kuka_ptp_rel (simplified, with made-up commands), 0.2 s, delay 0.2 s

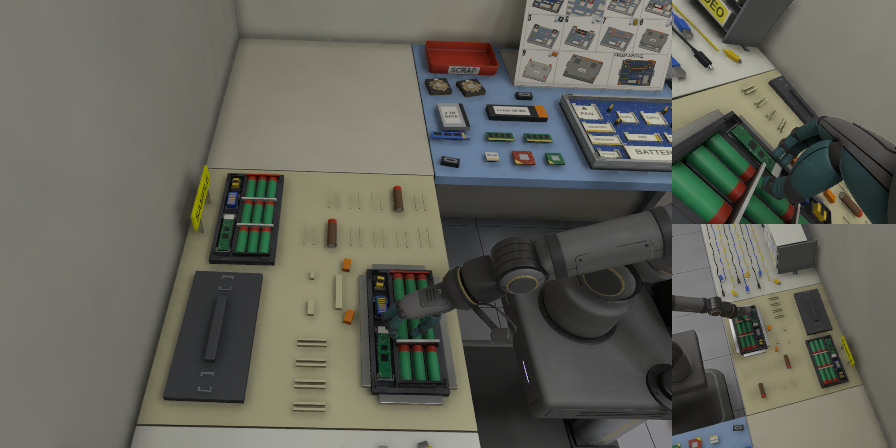R joints 44 -27 58 136 29 17 -4, 426 110 853, 14 0 -99, 99 -1 14, 22, tips 13 22 105, 20 57 105, 6 56 106. Torso joints 381. Base. Camera 566 480 1558, -3 -64 -76, -100 0 4

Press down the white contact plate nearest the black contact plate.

PTP_REL {A1 -0.25, A2 1.83, A3 0.47, A4 1.14, A5 0.10, A6 -2.69, A7 -0.61}
